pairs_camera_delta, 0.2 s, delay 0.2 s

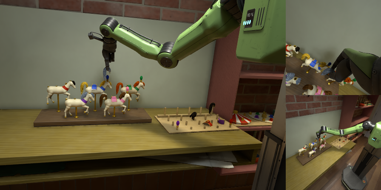R -180 -141 1032, -2 95 33, -17 -32 93, 1, tips 15 34 124, 16 57 125, 7 45 63, -10 43 56. Base. Camera 412, 7 -97 -25

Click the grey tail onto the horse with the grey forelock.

position x=+1 y=+0 z=+0 rotation rx=+0.1 ry=+0.1 rz=+0.0 grip=-1 thumb thumb_x=+1 thumb_y=+11 thumb_z=-3 index index_x=+1 index_y=-10 index_z=-4 middle middle_x=+0 middle_y=+0 middle_z=+0 ring ring_x=+0 ring_y=+0 ring_z=+0 | base forward=+103 left=+3 turn_left=+3.6
